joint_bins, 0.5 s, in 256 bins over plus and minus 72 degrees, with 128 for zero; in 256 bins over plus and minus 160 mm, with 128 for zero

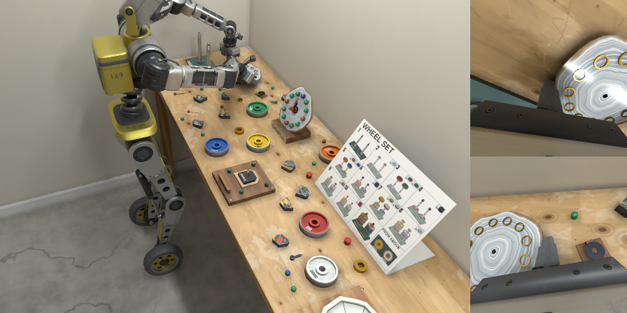R joints 72 -7 -103 56 -148 51 77, 597 109 25, 70 16 -70, 24 -97 1, 0. L joints 92 37 -123 65 -75 63 39, 541 310 22, 0 1 -100, 27 -96 -1, 0. Torso joints 469. Base. Camera -191 -1456 1088, 30 68 -66, 92 -39 2

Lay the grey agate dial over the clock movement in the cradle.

127 124 128 124 128 128 127 2 128 126 128 127 128 128 130 0 128 128 128 128
